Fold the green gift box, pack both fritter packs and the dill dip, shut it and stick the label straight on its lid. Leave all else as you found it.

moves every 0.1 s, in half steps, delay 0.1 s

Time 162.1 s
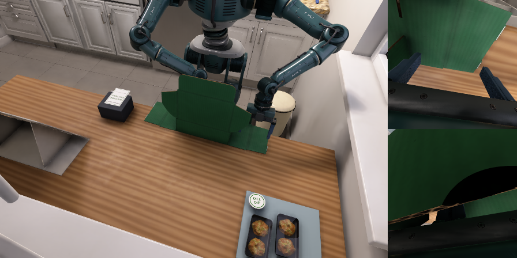C549 R491700437467580451583500444003e444628489 L571694417491596473596500471110e633609462

L584500556512500496500
L569504572510500495500
L548504584510500497500
L532504576
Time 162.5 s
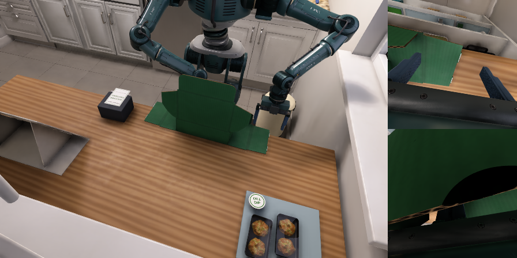C549 R491700437467580450583500444003e444628489 L587694431494598480596500471110e645605474

L520504554504500500500
L509504529503500499500
hold
hold
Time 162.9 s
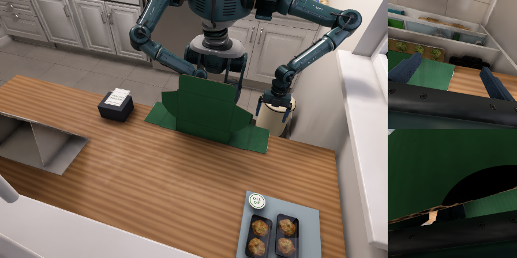C549 R491700437467580450583500444003e444628489 L591695441495598483596500471110e650603482

hold
hold
L485502501503500499500
L468502505504500500500
L452504502504502500500
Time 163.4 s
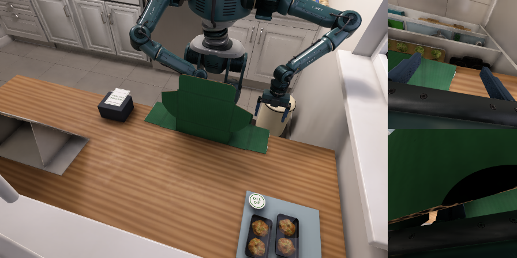C549 R491700437467580450583500444003e444628489 L589695441495599484596500471110e650604481

L448504491507502498500e464512453
L452502469508500496500e458508446
L458502451508500496500e455506447
L454502451507500498500
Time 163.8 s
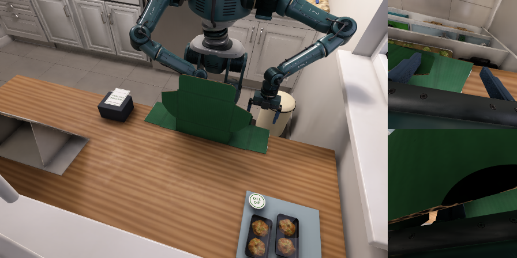C549 R491700437467580450583500444003e444628489 L579695438497599489595500470110e643606472

L444500460507500498500
L435500480507500498500
L430502498507498498500
L437502515507498498500
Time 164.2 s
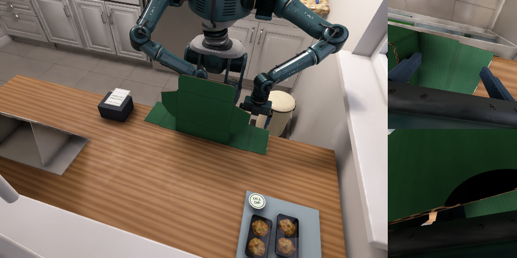C549 R491700437466580451582500443003e444628489 L567695432498600494595500470110e632609462

L446500525507500498500
L459502532507500498500
L467502533e475504487
L479500528503500499500
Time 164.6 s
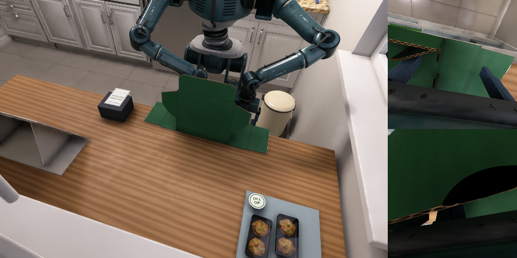C549 R491700437467580450583500444003e444628489 L556695437500600499595500470110e623611456

L488500521
L502502501497500501500
L515502476493500502500
L538500461490500503500
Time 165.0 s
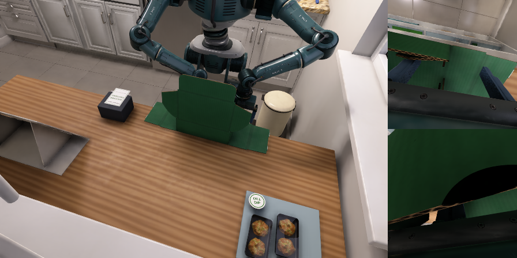C549 R491700437467580450583500444003e444628489 L555695440500600498596500470110e622611455

L557498455487502501460
L571496462484500503460
L576498473485500505460
L570504494486498514460
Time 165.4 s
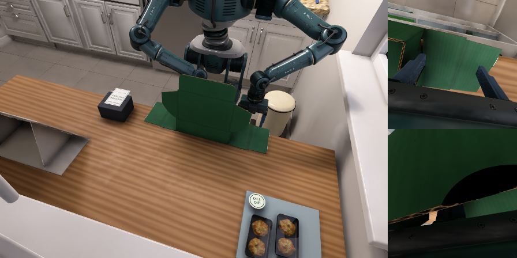C549 R491700437467580450583500444003e444628489 L567694432497599488596499470091e631609461

L559512513485498522460
L554516526486498527468
L553518530486498531500
L550518531488498532500
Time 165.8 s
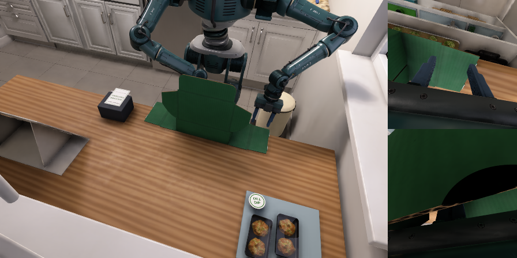C549 R491700437467580450583500444003e444628489 L580697435481596477595512472055e645607475

L548518532489498530500
L540514525491498524500
L530510517493498519500
L516506508
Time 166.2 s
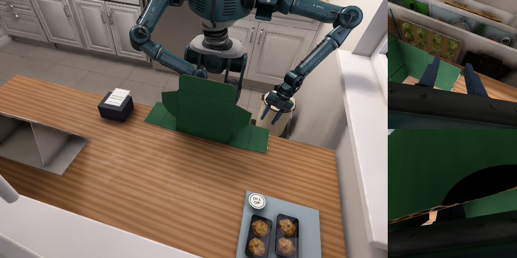C549 R491700437467580450583499444003e444628489 L589700440463588469592529472045e654602490

L504502501499500504500
hold
hold
L500516496499500502500
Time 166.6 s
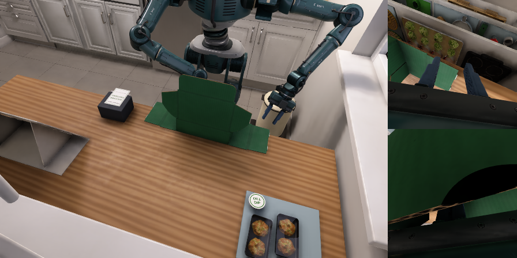C549 R491700437467580450583500444003e444628489 L591700441460586468591531471045e655601492

L499534491500498506500
L500552487500498511500
L500562483500498513500
L499562478498498510500
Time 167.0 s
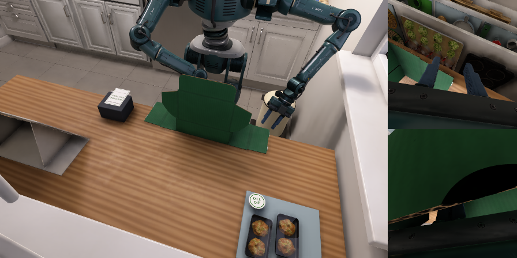C549 R491700437467580450583500444003e444628489 L591708439456583467589536472045e654605489

L496554475499498508500
L493538468500498506500
L490518462
L490494469
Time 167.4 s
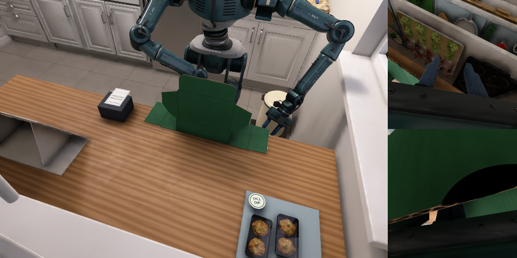C549 R491700437467580450583500444003e444628489 L590718433451580466587541473045e648612481

L492474480
L495458490
L496448494
L490444498
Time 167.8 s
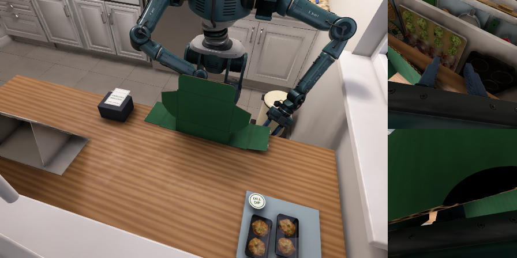C549 R491700437466580451582500443003e444628489 L588712430452581466587541473045e646607477

L483444500
L476442502
L470440502
L463440503
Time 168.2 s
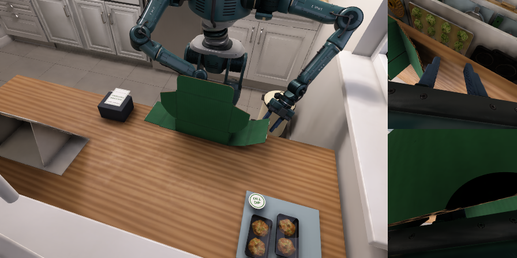C549 R491700436466580451582500443003e444628489 L585699430452581466587541473045e649599479

L457442508503502499500e510492519
L451446512505502498500e508500518
L448448513507502498500e503506510
L446452512505502498500e497504497
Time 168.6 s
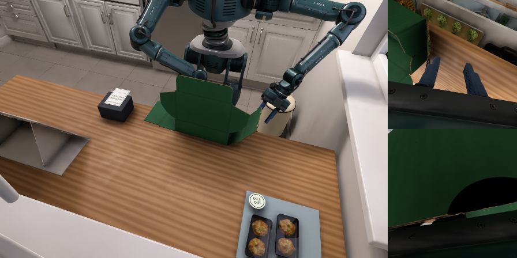C549 R491700436466580451582500443003e444628489 L576687433452582468587541473045e651597483

L447458510504502495500e491506488
L447462506502502494500e485504477
L448466498500500494500e479504469
L449470481498500495500e471498457
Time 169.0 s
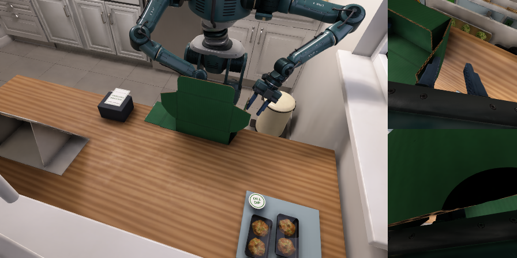C549 R491700436467580450583499444003e444628489 L565678435455584471589538473045e650598481

L451478471498500493500
L451484465497500490500
L450492467496500488500
L459496472495500490500
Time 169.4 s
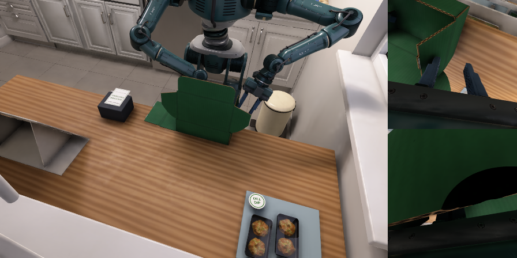C549 R491700436466580451583500444003e444628489 L554674430461587469591531472045e642597470

L471500481496500492500
L484500490
L493502495
hold
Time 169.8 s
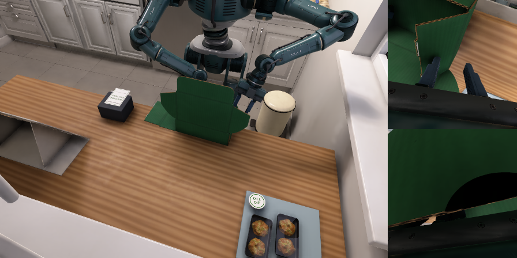C549 R491700436466580451582500443003e445628489 L549673426465588468592526471045e635597463

hold
R502512501494498500492 L490508492499500497500
L480516486498502495500
L469524480496502492500
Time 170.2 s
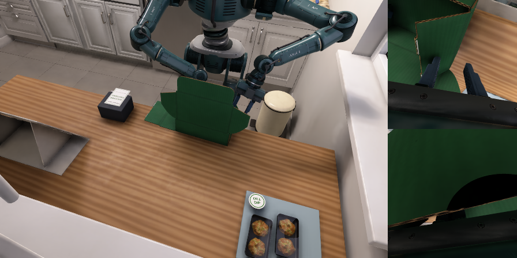C549 R490700437465580451582500442002e445628489 L548674425466588467592524471045e634597462

R503512499494496498500 L467532475495502490500
L469540474493502489500e443514464
L475546476491502488500e445518469
L482552479491500488500e451524476
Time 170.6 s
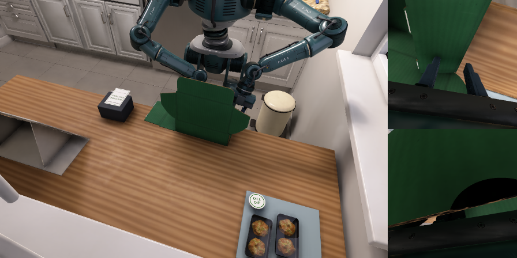C549 R490701437466580452582500443002e445628489 L541681421472589465593517468045e624599455

R503510499494498500514 L488558481492498486500e454528479
L492564482492498486500
R503510499 L492566486494500487500
R504506500496500499500 L495554490493500489500
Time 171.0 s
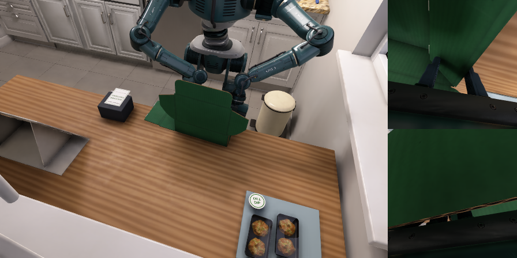C549 R491701436466580451583500444016e445628489 L539693417481589459595506468045e614605450

R507502498498502499500 L499544491495500492492
R507486498498502499500 L505526493
R505466498498502499500 L512510496501500498500
R503440497 L515502495501500498492
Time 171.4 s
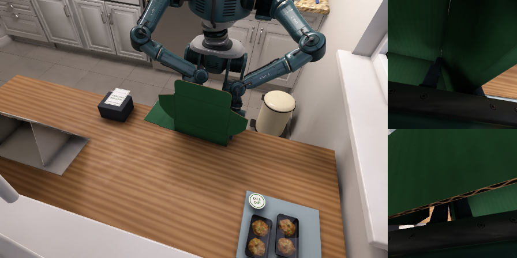C549 R492699436467581452582501443016e445628488 L539700415485589457595501468038e609610449

R504426501 L517500494
R504424501 L513496494500500500492
R502434501 L508494496
R500458500 L504496500499500497492
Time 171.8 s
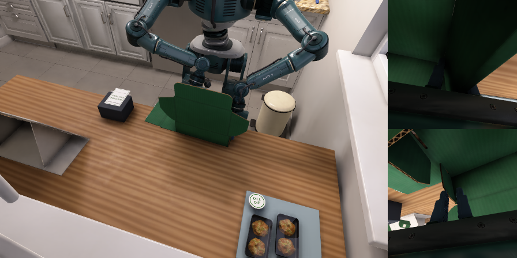C549 R493684436467581452582500443016e442621486 L542699414484589458595501468026e611610450

R500482500 L503496499
R500496500 L500496500499500497492
L500496500
L500498500499500497492
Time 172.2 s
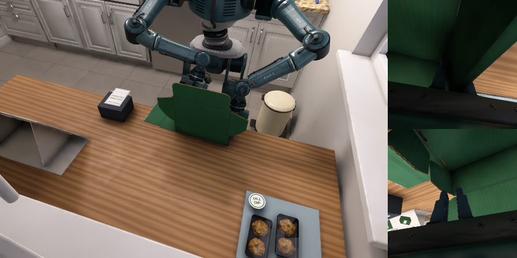C549 R493679437467581452582500443016e442618486 L542698414484589457595501468019e612609450

Le492496497
L500502500499500497494
hold
L500502500501500498495
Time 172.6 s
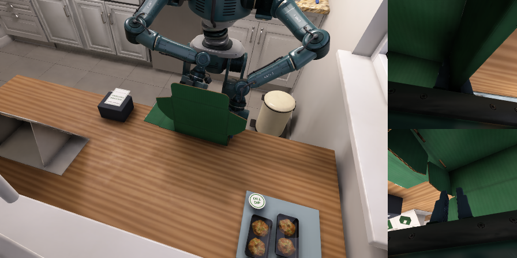C549 R493679437466581452582500443016e442618486 L542698414485589457595501468011e612608450

hold
hold
L500496500
L500496500500500500496
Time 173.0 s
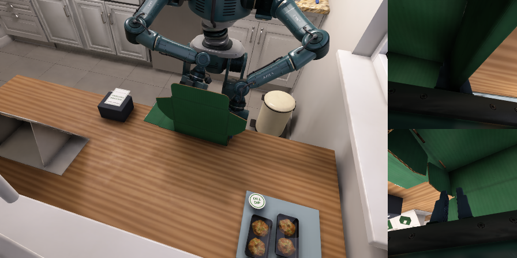C549 R493680437467581452582500443016e442618486 L542698414485589457595500468010e611608450

L498494499
hold
L498496499
hold
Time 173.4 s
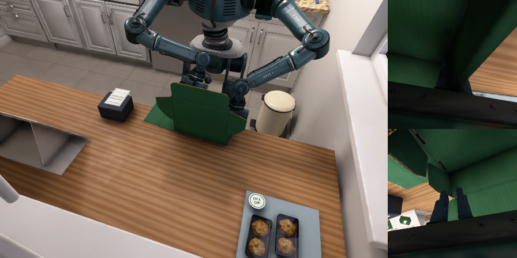C549 R493680437467581452582500443016e442618486 L542697414486589457595500468009e611608450

hold
hold
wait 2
L501498503
hold
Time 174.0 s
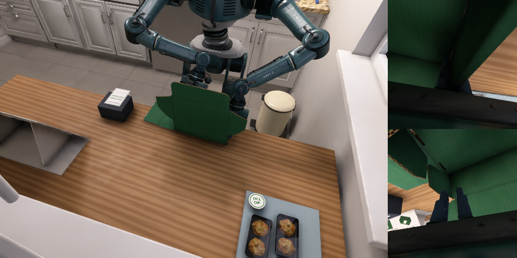C549 R493680436466581452582500443016e442618486 L542697414486589457595500468009e611608450

L500498500
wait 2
L499500502499500502508
L499506502
L500512500
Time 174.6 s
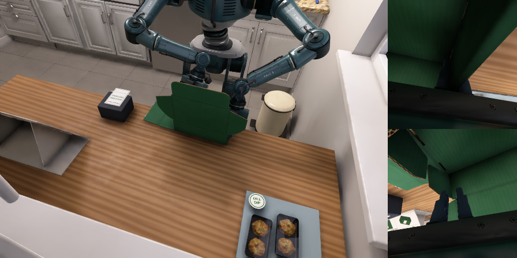C549 R493680436466581452582500443016e442618486 L542697414485589457595500468009e612608450

L500514500
L500512500
L500512500
L500514500
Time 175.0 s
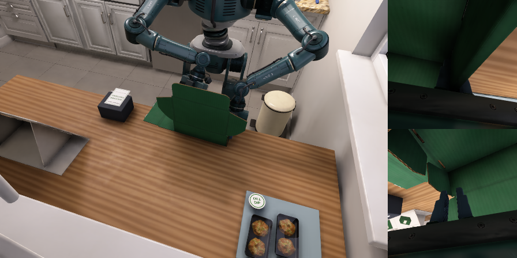C549 R493680437466581452582500443016e442618486 L542699414485589457595501468009e611609450

L502518501501500498508
L502524501
L502528501
L502528501
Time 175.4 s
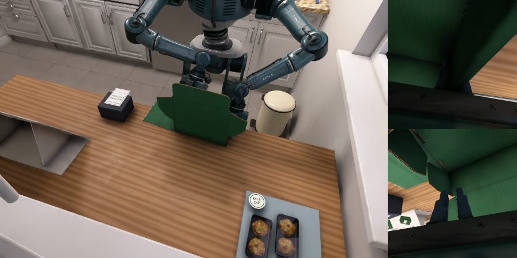C549 R493679437466581451582500443016e442618486 L542700414485589457595501468010e611610450

L502532501
L502536501
L502536501498500499508
R500502496 L502538501498500499500
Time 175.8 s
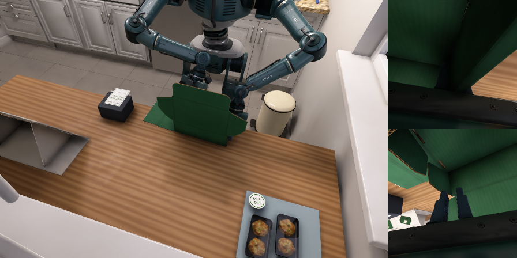C549 R493679437466581451582500443016e442618486 L542702414485589458595501468010e610611450

hold
hold
hold
hold
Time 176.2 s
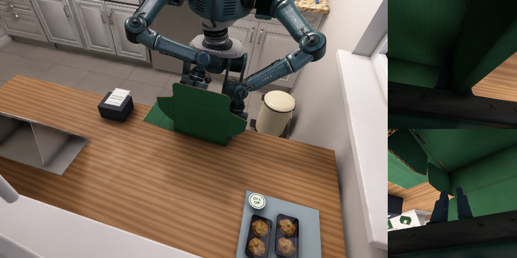C549 R493679437466581451582500443016e442618486 L542702414485590458595500468010e610611450

hold
hold
hold
hold
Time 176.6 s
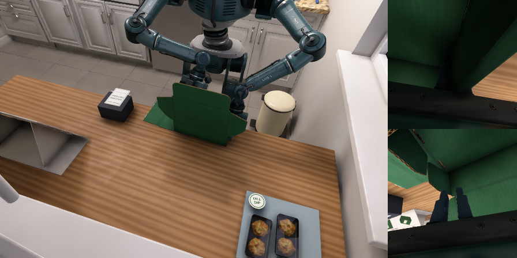C549 R493679437466581451582500443016e442618486 L542702414486590458595500468010e610611450

R485498518506492496529 L502532501496500500490
R467494543510484491500 L503526503
R445490569512476485500 L505520504
R433490588516470480500 L506512507
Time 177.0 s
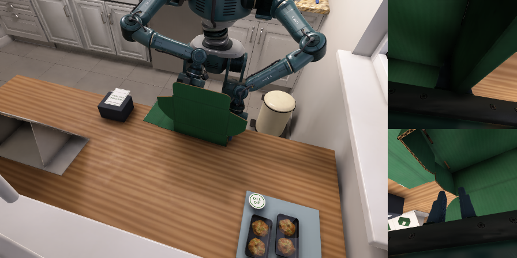C549 R490678441472583452585499448028e435616489 L542702414486590459595500468009e610611450

R429494600516468478500 L506510507
R433504601512472479500 L504510506496500500500
R438522599508480479500 L506510507
R441540596504488478500 L507510509497498501500
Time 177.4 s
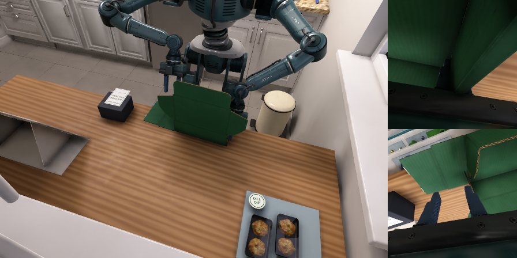C549 R475677461495590457594490467045e410610511 L542702415485590458595501468009e611611450

R450558584499496478500 L509510512497496501500
R459568566496500482500 L508510514496496499500
R470574542493500485500 L508510514496496500500
R476574525491502488500 L508510514497496501500
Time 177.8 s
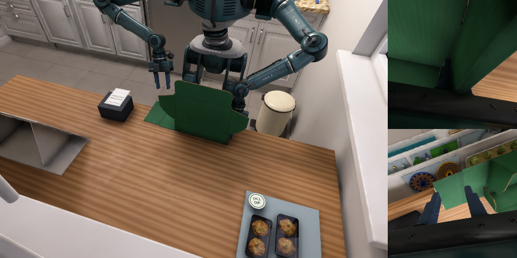C549 R464689479510589456593476472045e399611539 L543702417486590458595500470009e612612451

R485552512 L508512514498496499500
R492526505499500497500 L507512511
R497510501499500497500 L505512508498498499500
hold
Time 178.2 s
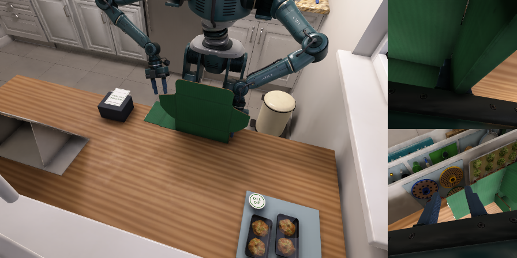C549 R460700482515587453591469473045e399614545 L544702419487590458596500472009e613612451

hold
hold
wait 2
R503498499
hold
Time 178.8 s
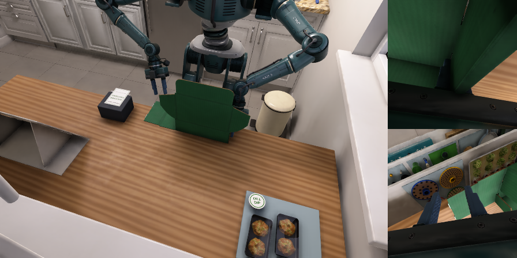C549 R460700483515587452591469473045e399614546 L544702419487590458596500473009e613612451

R501500498
hold
hold
R501496481501500503540
R503492458502500505540
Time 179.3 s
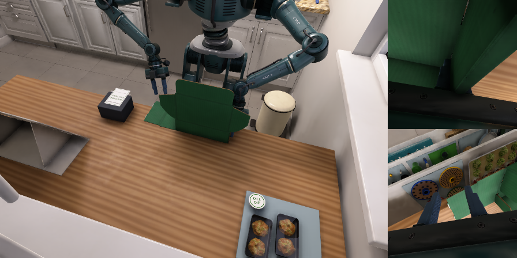C549 R460700482515587452591469473045e399614545 L544702419487590458596500473009e613612451

R503488433504498508540
R503486416505498510540
R502488407505500510540
R502492407505500510538
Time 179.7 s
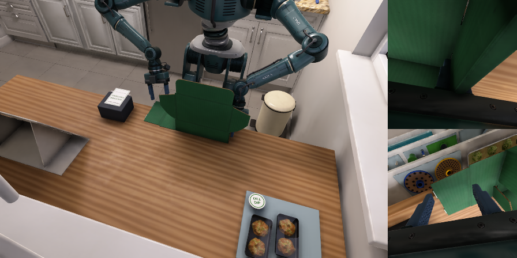C549 R461697467511589455593475473076e401614534 L544702419488590458596500473009e613612451

R500496406502500511500
R503498411502500511500
R510500427502500511500
R521500442502500511500
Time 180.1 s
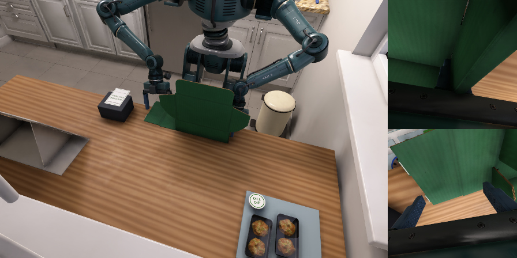C549 R462696448504590457594483472110e407615518 L544702419488590458596500473009e613612451

R539498463503500516500
R554496480504500518500
R558496481502500518500
R553498473499500515500
